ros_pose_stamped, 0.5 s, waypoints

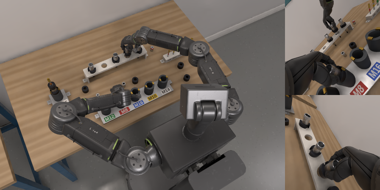R 698 -73 128, 0 -1 -100, 87 50 0, 20, tips 13 21 104, 20 53 105, 5 53 105, -8 35 47, -18 35 43. L 456 92 119, 1 0 -100, -99 16 -1, 23, tips 12 -21 104, 21 -57 105, 6 -57 106, -9 -36 47, -18 -35 43. Base. Camera -85 323 1284, 38 -26 -89, -48 -87 5
right_pose: {position: {x: 0.6985, y: -0.0730, z: 0.1282}, orientation: {x: 0.500, y: 0.866, z: -0.003, w: 0.001}}
right_gripper: {position: 0.0199}
right_thumb: {thumb_x: 0.0131, thumb_y: 0.0209, thumb_z: 0.1043}
right_index: {index_x: 0.0198, index_y: 0.0533, index_z: 0.1050}
right_middle: {middle_x: 0.0046, middle_y: 0.0535, middle_z: 0.1054}
right_ring: {ring_x: -0.0080, ring_y: 0.0348, ring_z: 0.0473}
right_little: {little_x: -0.0183, little_y: 0.0348, little_z: 0.0430}
left_pose: {position: {x: 0.4565, y: 0.0915, z: 0.1187}, orientation: {x: -0.649, y: 0.761, z: -0.003, w: 0.002}}
left_gripper: {position: 0.0232}
left_thumb: {thumb_x: 0.0118, thumb_y: -0.0213, thumb_z: 0.1045}
left_index: {index_x: 0.0206, index_y: -0.0567, index_z: 0.1052}
left_middle: {middle_x: 0.0059, middle_y: -0.0573, middle_z: 0.1059}
left_ring: {ring_x: -0.0089, ring_y: -0.0359, ring_z: 0.0468}
left_little: {little_x: -0.0184, little_y: -0.0353, little_z: 0.0426}
base: {forward: 0.0000, left: 0.0000, turn_left: 0.000}

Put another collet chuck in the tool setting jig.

right_pose: {position: {x: 0.6586, y: -0.0753, z: 0.2188}, orientation: {x: 0.500, y: 0.866, z: -0.003, w: 0.001}}
right_gripper: {position: 0.0051}
right_thumb: {thumb_x: 0.0151, thumb_y: 0.0454, thumb_z: 0.0958}
right_index: {index_x: 0.0179, index_y: 0.0419, index_z: 0.1010}
right_middle: {middle_x: 0.0046, middle_y: 0.0404, middle_z: 0.0994}
right_ring: {ring_x: -0.0090, ring_y: 0.0360, ring_z: 0.0471}
right_little: {little_x: -0.0181, little_y: 0.0353, little_z: 0.0431}
left_pose: {position: {x: 0.4764, y: 0.0971, z: 0.1726}, orientation: {x: -0.633, y: 0.774, z: -0.003, w: 0.002}}
left_gripper: {position: 0.0448}
left_thumb: {thumb_x: 0.0124, thumb_y: -0.0106, thumb_z: 0.1044}
left_index: {index_x: 0.0205, index_y: -0.0672, index_z: 0.1052}
left_middle: {middle_x: 0.0060, middle_y: -0.0686, middle_z: 0.1049}
left_ring: {ring_x: -0.0088, ring_y: -0.0347, ring_z: 0.0516}
left_little: {little_x: -0.0180, little_y: -0.0336, little_z: 0.0469}
